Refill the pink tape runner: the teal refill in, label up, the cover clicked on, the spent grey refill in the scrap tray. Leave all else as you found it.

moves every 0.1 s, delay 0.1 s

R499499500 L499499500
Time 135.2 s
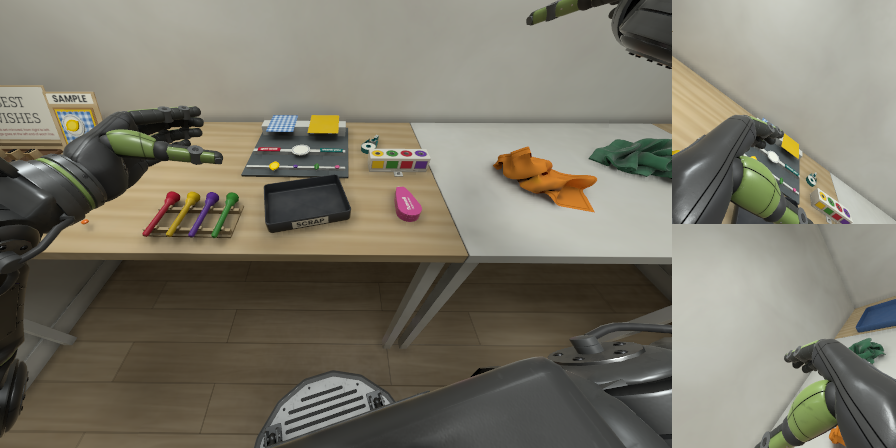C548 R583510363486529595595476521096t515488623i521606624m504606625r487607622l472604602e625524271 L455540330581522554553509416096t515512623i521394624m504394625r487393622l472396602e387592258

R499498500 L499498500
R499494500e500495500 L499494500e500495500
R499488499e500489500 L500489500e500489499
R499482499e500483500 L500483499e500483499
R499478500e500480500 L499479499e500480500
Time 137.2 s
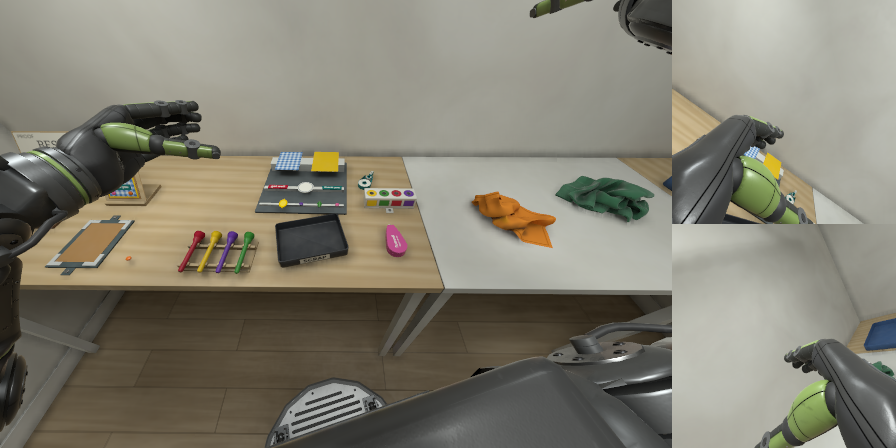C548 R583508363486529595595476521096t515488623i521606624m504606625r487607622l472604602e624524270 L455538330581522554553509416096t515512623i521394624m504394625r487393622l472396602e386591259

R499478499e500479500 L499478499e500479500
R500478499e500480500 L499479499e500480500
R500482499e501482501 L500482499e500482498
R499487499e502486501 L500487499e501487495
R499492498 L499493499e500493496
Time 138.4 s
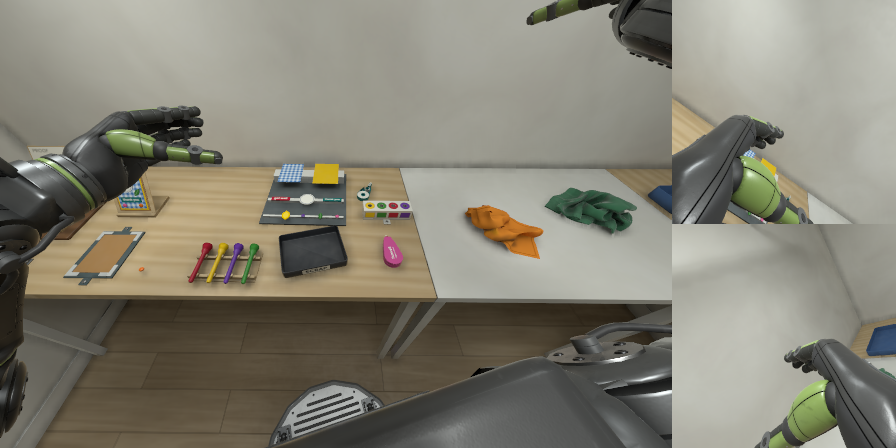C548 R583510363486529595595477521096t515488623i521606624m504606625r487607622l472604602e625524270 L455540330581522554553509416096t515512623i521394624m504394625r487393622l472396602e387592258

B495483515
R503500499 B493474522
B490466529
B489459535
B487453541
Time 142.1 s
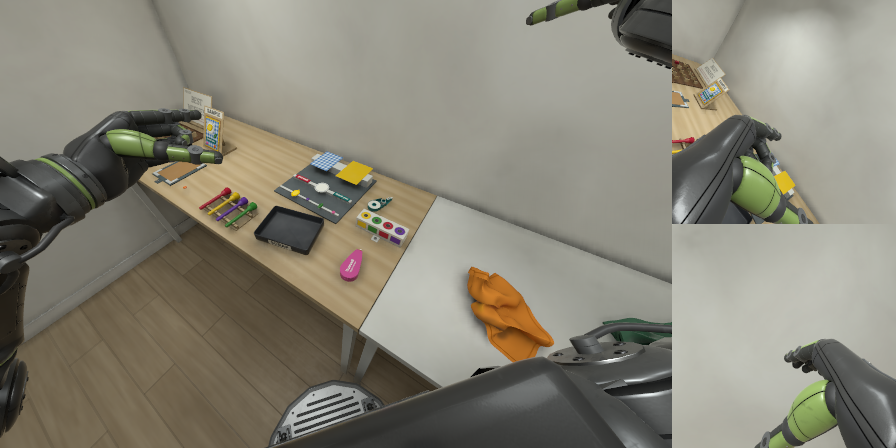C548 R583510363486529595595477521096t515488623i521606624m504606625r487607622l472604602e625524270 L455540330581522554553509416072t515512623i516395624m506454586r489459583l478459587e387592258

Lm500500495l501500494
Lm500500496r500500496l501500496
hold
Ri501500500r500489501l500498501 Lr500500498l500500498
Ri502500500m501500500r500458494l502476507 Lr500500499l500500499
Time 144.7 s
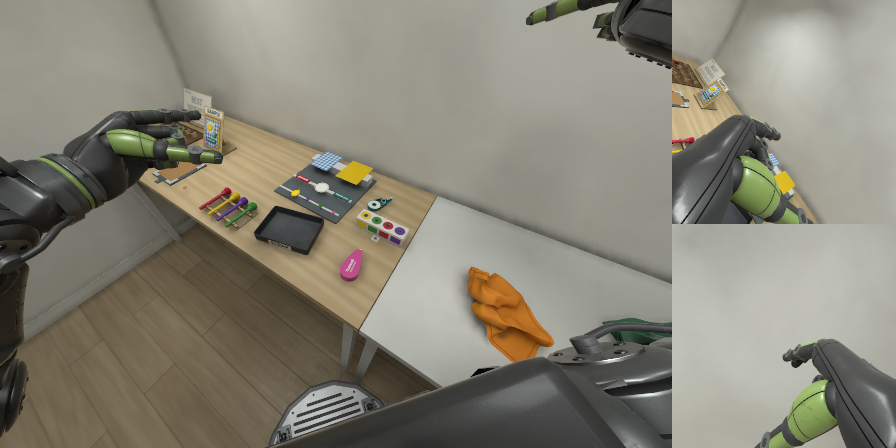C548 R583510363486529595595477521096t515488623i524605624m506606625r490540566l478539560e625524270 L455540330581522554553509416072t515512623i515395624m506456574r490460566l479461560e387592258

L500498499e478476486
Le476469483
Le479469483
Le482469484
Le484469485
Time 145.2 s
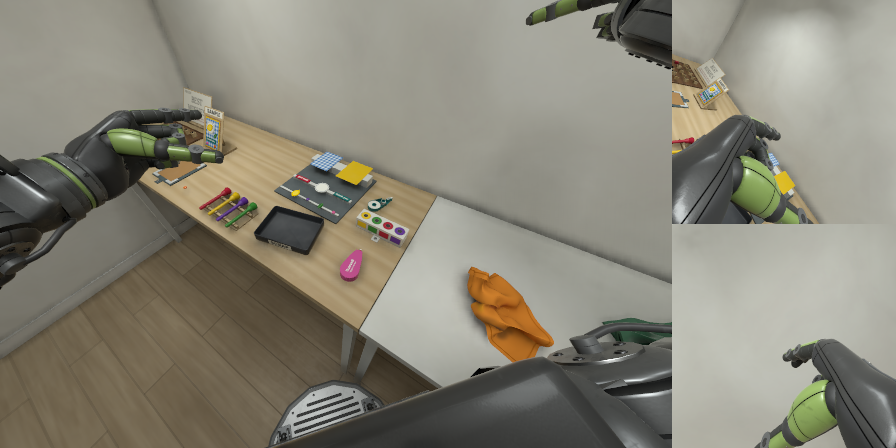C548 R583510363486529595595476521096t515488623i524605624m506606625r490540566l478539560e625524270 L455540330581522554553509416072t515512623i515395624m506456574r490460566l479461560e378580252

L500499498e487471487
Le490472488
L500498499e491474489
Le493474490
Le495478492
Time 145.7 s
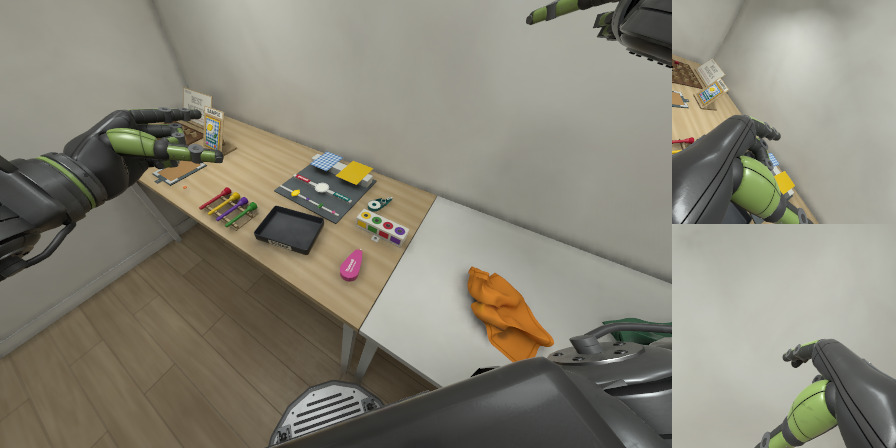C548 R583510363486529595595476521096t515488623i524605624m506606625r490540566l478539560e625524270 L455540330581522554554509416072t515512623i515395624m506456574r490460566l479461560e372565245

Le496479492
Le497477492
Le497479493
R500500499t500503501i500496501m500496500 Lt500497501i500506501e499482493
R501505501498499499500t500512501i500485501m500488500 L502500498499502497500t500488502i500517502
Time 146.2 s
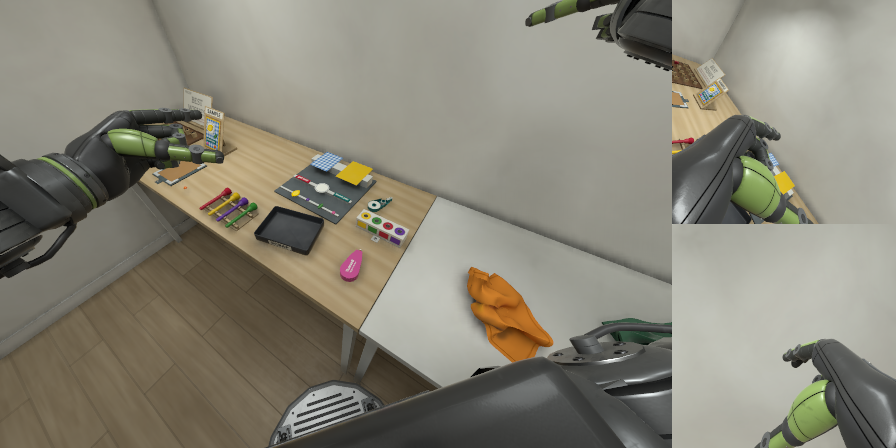C548 R583511363486529595595476521096t515488623i524605624m506606625r490540566l478539560e625524270 L455540330581521554554509416072t515512623i515395624m506456574r490460566l479461560e370554241

R503511503495499498500m500488500 L505500498497505492500t500489501i500517501
R506523506489497496500t500513500i500489500m500488500 L510501499492510482500t500487500i500507500e500502499
R508536510484495494500t500510500m500489500 L514502500488515473500t500491500i500504500
R509546513480493493500t500506500i500495500m500495500 L518503499485519466500t500490501i500512500m500500499r500499499l500499499
R508552514478492492500t500505500m500495500 L521505499483521462500t500497500i500502500m500501500r500499500l500499500
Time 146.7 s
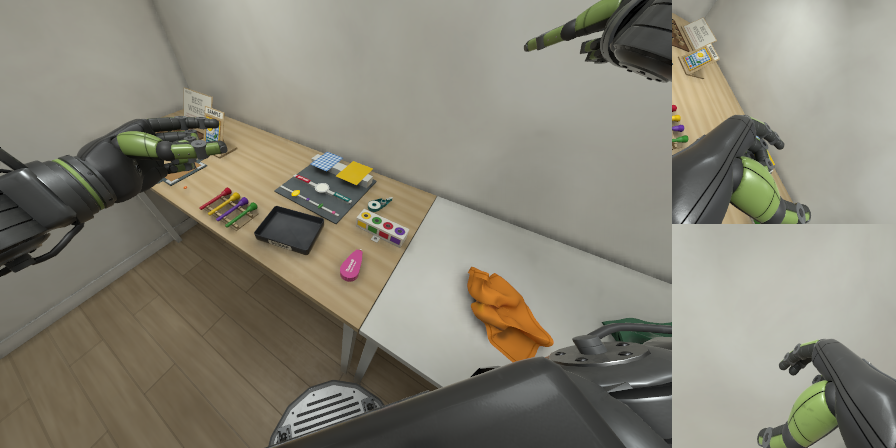C548 R585521366484544589592475529072t515503624i524589626m506591625r490540566l478539560e627530272 L459540329591505541541488410049t515497624i515410625m506456574r490460566l479461560e370552240

R505555512477490491500t500508500r500500499l500500499e504524506 L520505499481521461500t500488500i500510500m500500499r500500499l500500499
R500556510478487491500t500501500r500501500e502520505 L520505499480520461500t500501499i500494500m500500501r500500501l500500501
R496555507479485491500e502516503 L518504498478520462500
R492555505480483491500t500497500l501500500e501511504 L517504497476520463500e507497522
R488555503481481492500e500509505 L515503498475519464500e508504522
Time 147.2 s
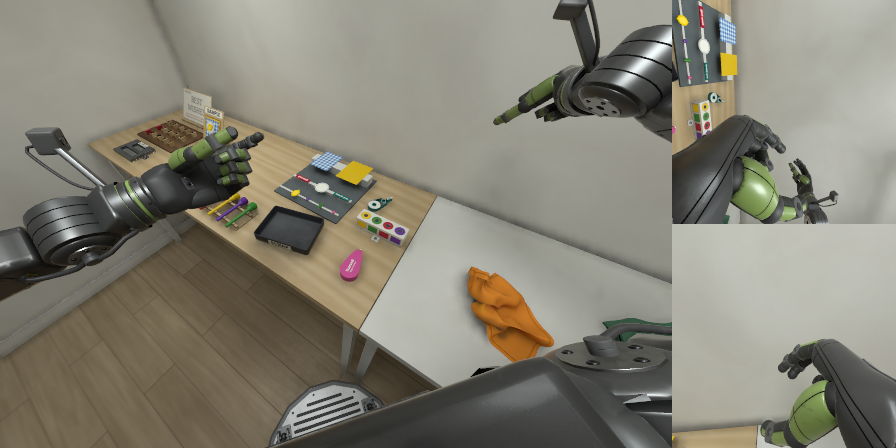C548 R587552371478577560579478557061t515509624i524586625m506586625r490540566l478539559e629542275 L470541328584448514480445419040t515491624i515415626m506456575r490460566l479461560e372558248

R483554501482480493500 L515506498474520464500e510509524
R480553499484478493500 L513506499473520465500m500500499e511511523
R477552497485476494500 L512507499472520466500e513515522
R473549495486475494500 L511508500472520466500
R469548493488473495500 L511509500471520466500
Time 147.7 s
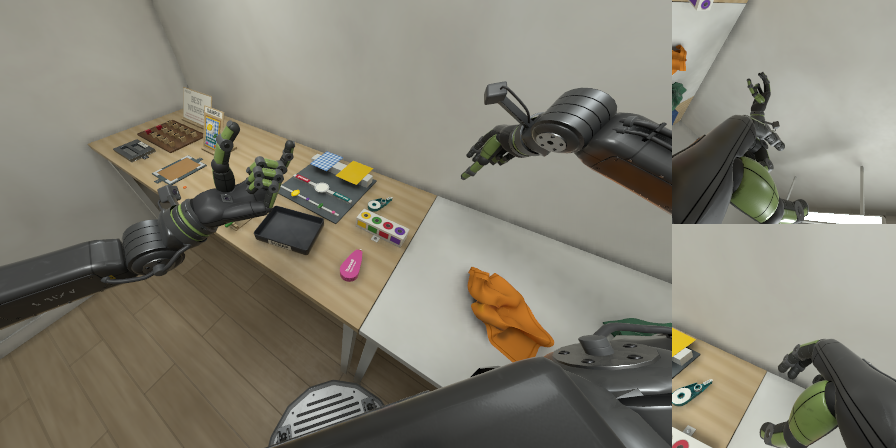C548 R577582370474594522548493588063t515508624i524586625m506586625r490541566l479539559e628555280 L477543328544414527421449466044t515493624i515413625m506456574r490460566l479461560e377563260

R465545492490471496500 L510511501471520467500
R463543490492471497500 L509511502471520467500
R460541489494470497500 L509513503470519467500
R459539487495469498500 L509515503470519467500e517525511
R456535486496468499500 L509517503471518467500e518525509
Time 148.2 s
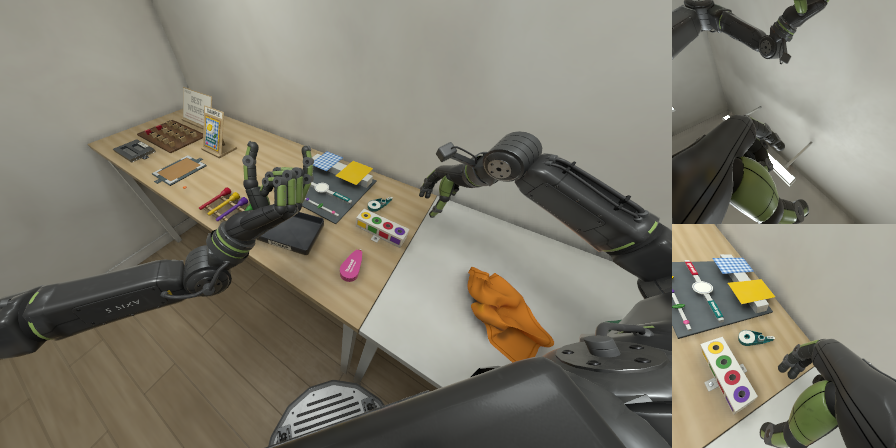C548 R559608364478597491497509600063t515508624i524586625m506586625r490541566l479539559e621574288 L481549331508425565401503515044t515494624i515413625m506456574r490460566l479461560e385576268

R454532484498468501500 L509519504471517467500e519527507
R452529483501468502500 L509521504470516466500e520528504
R452527482502468503500 L509524504470516466500e520529501
R453522482503469503500 L509525504471514466500e521529499
R454519481504471504500 L509529504471512466500e522530497
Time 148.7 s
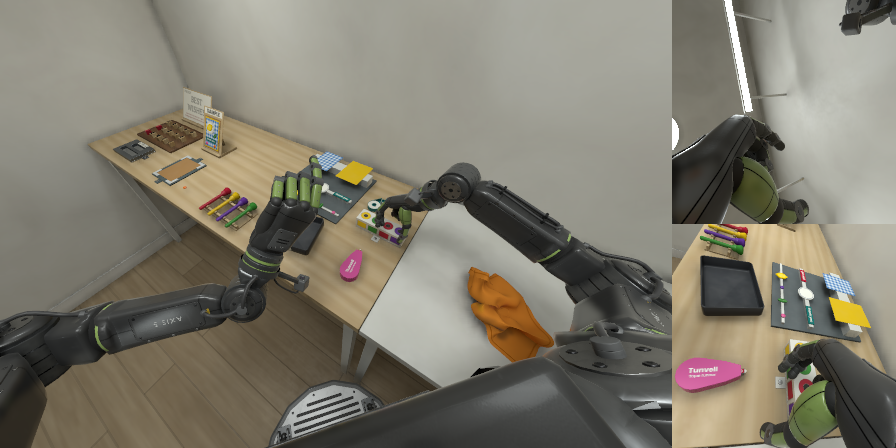C548 R535625355486596477441511580063t515508624i524586625m506586625r490541566l479539559e610589295 L486562335500470595432570522044t515494624i515413625m506456574r490460566l479461560e395590271

R459514483505475505500 L510530504471510465500e524530496
R465512485504479504500 L510533503471508465500e525529494
R475508489503485503500 L511535502472506465500e526529491
R484504493502491502500 L511537501472503466500e527529488
R493501497501496501500 L511540499472500467500e529529486
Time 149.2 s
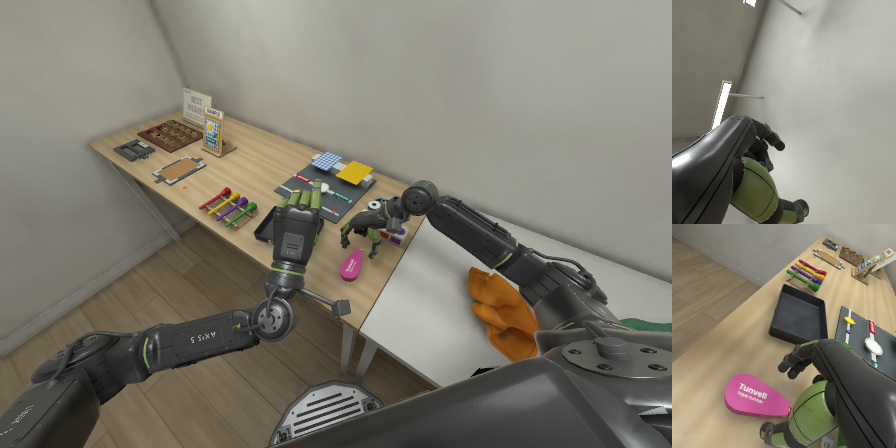C548 R515633347489597478413501549063t515508624i524586625m506586625r490541566l479539559e599598300 L492580339516520597490598482044t515494624i515413625m506456574r490460566l479461560e408606268

R497500498 L511542498472498467500e530528484
L511544496473495468500e532525484
L511545494474491470500e533521486
L510546491475488473500e537520484
L510546490475485476500e540520480
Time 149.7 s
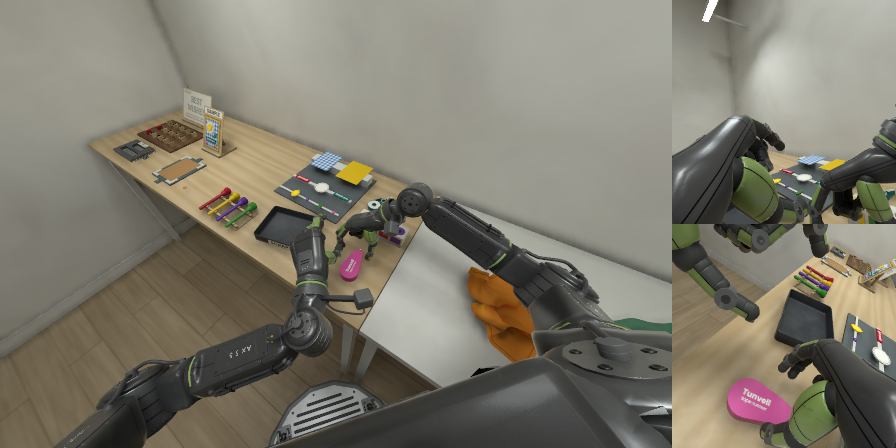C548 R513634347489597478411500546063t515508624i524586625m506586625r490541566l479539559e598599300 L499605338533550580546565440044t515494624i515413625m506456574r490460566l479461560e425620261

L509545488477483479500e542518478
L509543487479482481500e540514479
L507539487482483484500e534509484
L506532489484485487500e524502495
L504523492488489491500e513499503
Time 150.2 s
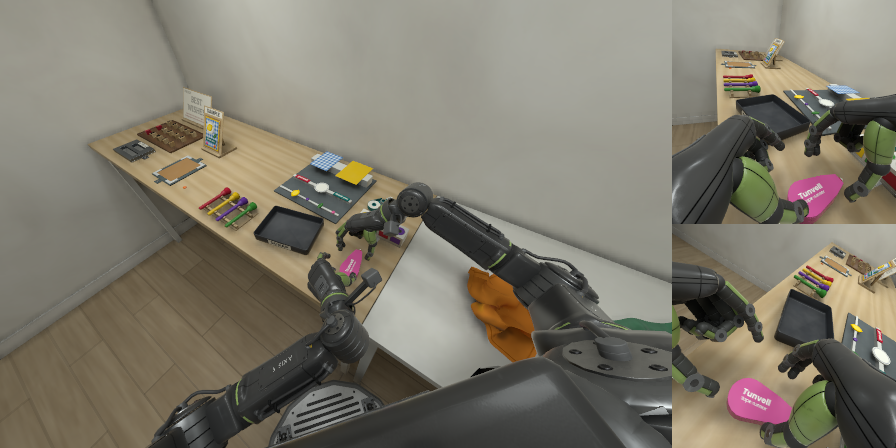C548 R513634347489597478411500546063t515508624i524586625m506586625r490541566l479539559e597599301 L504629333535566566580515442044t515494624i515413625m506456574r490460566l479461560e445628250

L501513495493493495500e506498506
L500506497497497498500e502499504
hold
hold
hold
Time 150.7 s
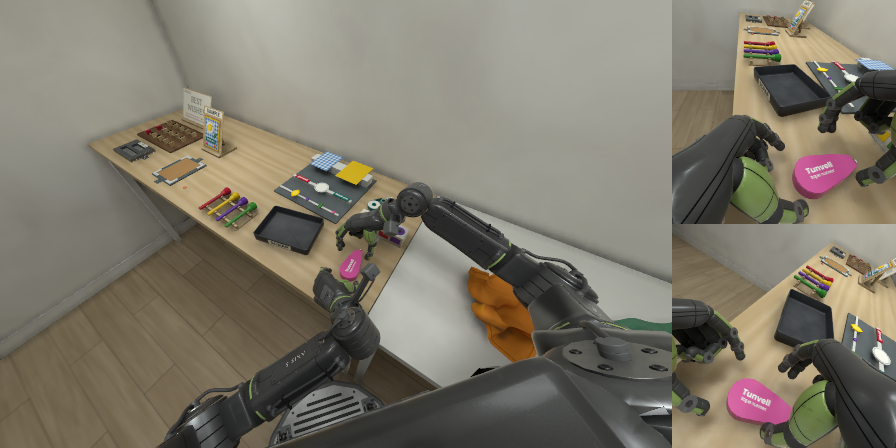C548 R513634347489597478411500546063t515508624i524586625m506586625r490541566l479539559e597599301 L505636330535570562587500451044t515494624i515413625m506456574r490460566l479461560e448628251

hold
L499498499
R499498498
hold
L499498498
hold
L499499499
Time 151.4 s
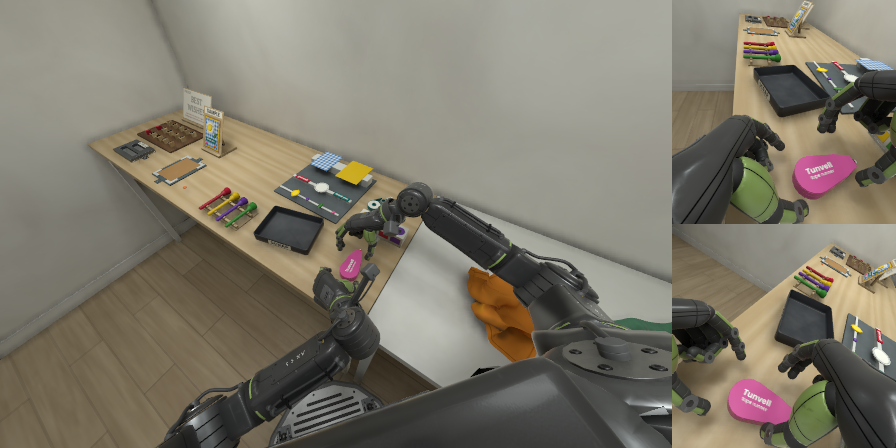C548 R513634347489597478411500546063t515508624i524586625m506586625r490541566l479539559e597599301 L505636330535570562587500451044t515494624i515413625m506456574r490460566l479461560e448628251

L500500501
L503500504e502497507
L506502507e502494514
L508507510e501492518
L508512510e500492518
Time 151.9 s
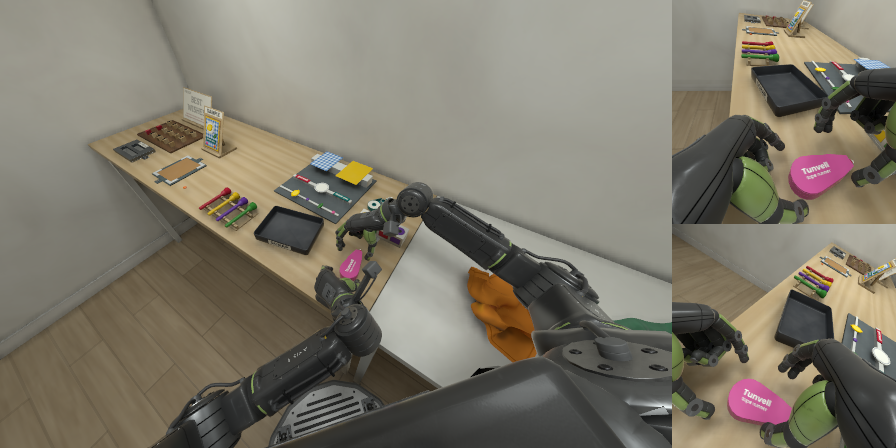C548 R513634347489597478411500546063t515508624i524586625m506586625r490541566l479539559e597599301 L506637332535571562587500451044t515494624i515413625m506456574r490460566l479461560e448627254

L504515506e496494514
L500515501e493495510
L498511498e494496507
L499506498e496497506
hold
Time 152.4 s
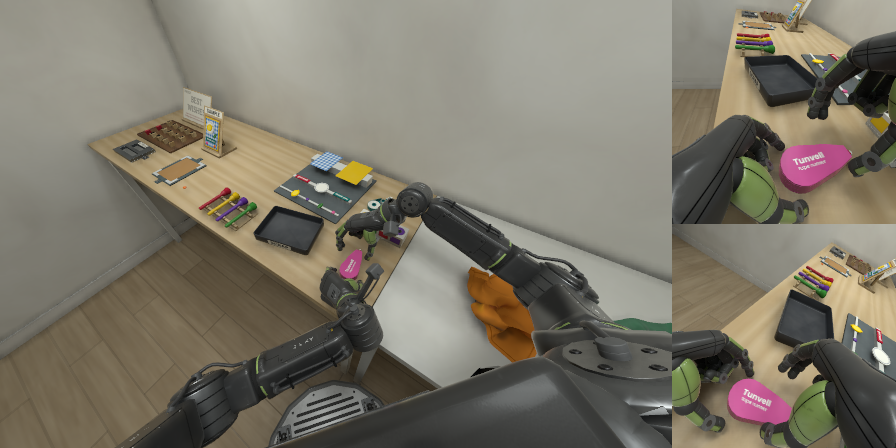C548 R513634347489597478411500546063t515508624i524586625m506586625r490541566l479539559e597599300 L508644335535570562587500451044t515494624i515413625m506456574r490460566l479461560e446624261

hold
hold
L500503500t499501500
L499505500i499501500e498498504
L499505499
Lt498501500i498501500
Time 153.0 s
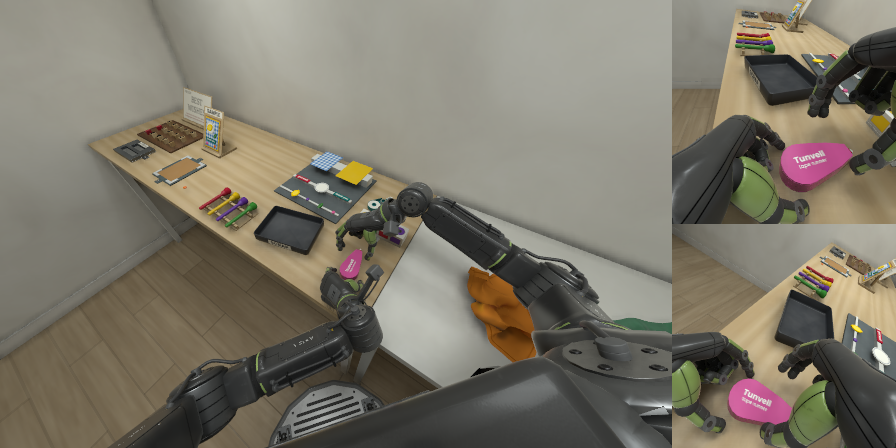C548 R513634347489597478411500546063t515508624i524586625m506586625r490541566l479539559e597599301 L509645336535570562587500451044t516494624i516412625m506456574r490460566l479461560e445623263

Lt497500500
hold
L500504500t497503500i498498500
L501500503t496504500i497498500e501497505
L502496506e501493510
L502494508t497503500i498498500e501492512
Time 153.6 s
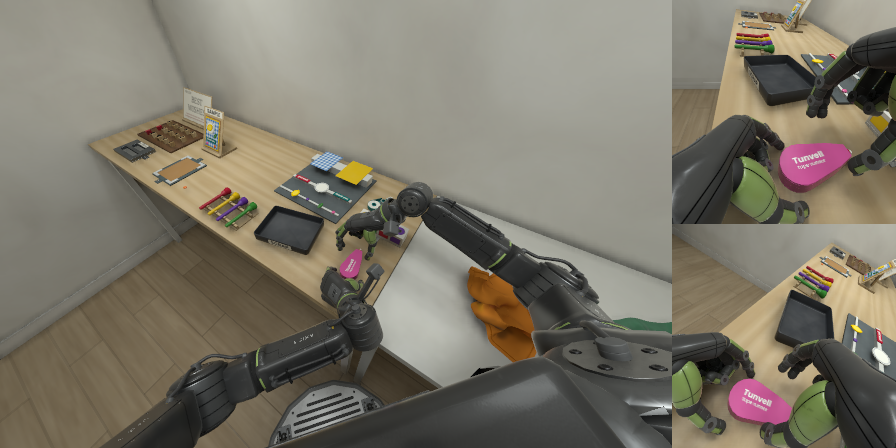C548 R513634347489597478411500546063t515508624i524586625m506586625r490541566l479539559e597599301 L509645336535570562587500451047t514496624i514411625m506456574r490460566l479461560e445622264

L503493507t499501500i500499500e502492512
L503495506t502499500i502500500e502493512
L503496506e502493510
Le501496506
hold
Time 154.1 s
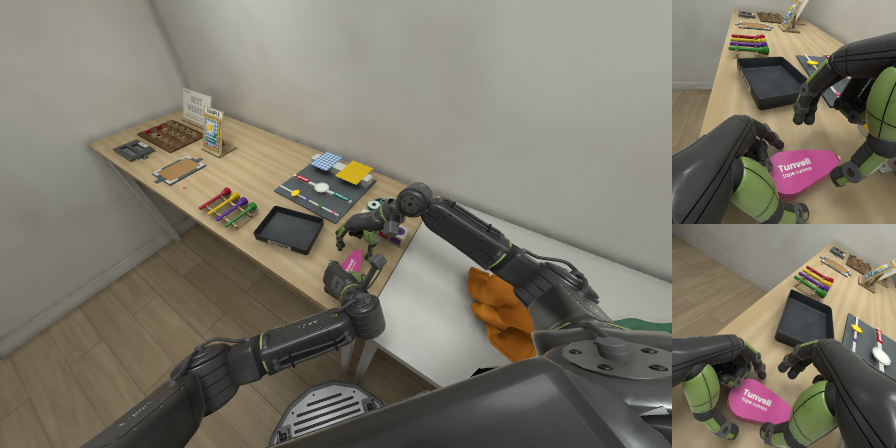C548 R513634346489597478411500546063t515508624i524586625m506586625r490541566l479539559e597599300 L510643340535571562587500451048t514496624i515410625m506456574r490460566l479461560e446618270

hold
L499499499t500495500i500505500
hold
Lt500495500
Lt500496500i500505500
Lt500496500i500505500
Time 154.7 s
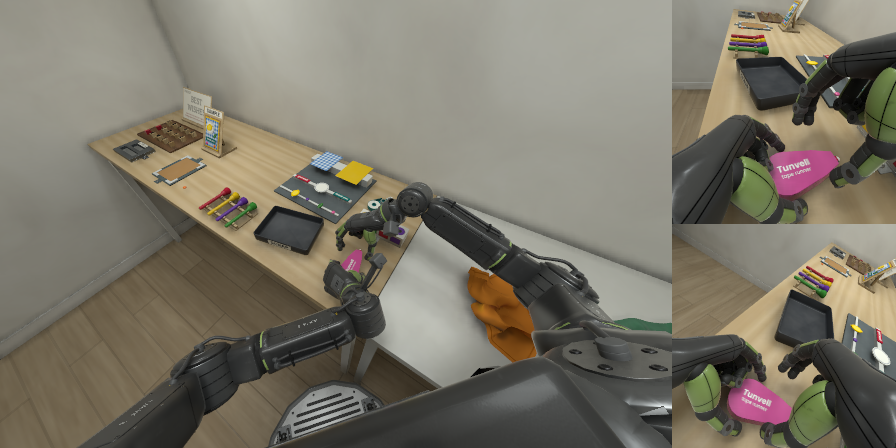C548 R513634346489597478411500546063t515508624i524586625m506586625r490541566l479539559e597599300 L510643340535571562587500451041t515492624i515415625m506456574r490460566l479461560e446618270

Lt500496500i500505500
Lt500496500i500505500
Lt500497500i500505500
Lt500501500i500501500
Lt501490499i501510499m500500499r500500498l500500499
Lt502478497i502521496m500500497r500500497l500500497
